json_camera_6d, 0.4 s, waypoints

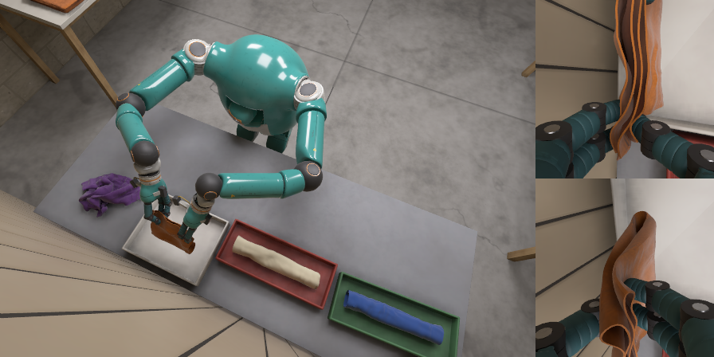R -349 129 900, -4 84 54, 36 -49 80, 0, tips 0 -9 147, 12 7 148, -12 8 148. L -251 179 883, -41 68 61, 37 -49 79, 0, tips 0 10 146, 12 -5 148, -12 -5 148. Base. Camera 1116, 2 -42 -91
{"right": {"position": [-0.349, 0.129, 0.900], "rotation": [-0.934, -0.222, 0.281, 0.356, -0.489, 0.796], "gripper": 0.000, "thumb": [0.000, -0.009, 0.147], "index": [0.012, 0.007, 0.148], "middle": [-0.012, 0.008, 0.148]}, "left": {"position": [-0.251, 0.179, 0.883], "rotation": [-0.835, -0.548, 0.045, 0.365, -0.492, 0.790], "gripper": 0.000, "thumb": [0.000, 0.010, 0.146], "index": [0.012, -0.005, 0.148], "middle": [-0.012, -0.005, 0.148]}, "base": [0.000, 0.000, 0.000]}

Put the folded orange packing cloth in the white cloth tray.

{"right": {"position": [-0.376, 0.215, 0.921], "rotation": [-0.932, -0.226, 0.285, 0.362, -0.521, 0.773], "gripper": 0.000, "thumb": [0.000, 0.005, 0.140], "index": [0.012, -0.004, 0.143], "middle": [-0.012, -0.003, 0.143]}, "left": {"position": [-0.281, 0.264, 0.903], "rotation": [-0.837, -0.546, 0.036, 0.374, -0.524, 0.765], "gripper": 0.000, "thumb": [0.000, -0.003, 0.140], "index": [0.012, 0.006, 0.143], "middle": [-0.012, 0.006, 0.142]}, "base": [0.000, 0.000, 0.000]}
